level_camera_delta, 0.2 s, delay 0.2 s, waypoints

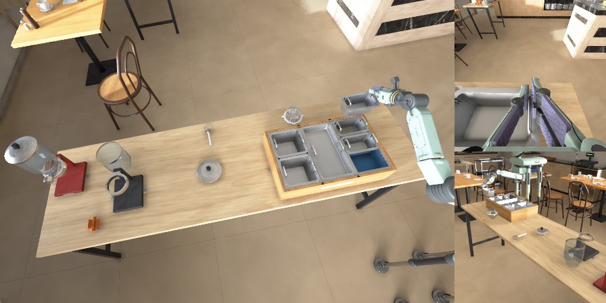R 679 924 838, -16 57 81, 98 0 19, 5. Base. Camera 1194, -6 87 49, 100 7 0

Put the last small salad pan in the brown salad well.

R507478401500500500495 B501500500
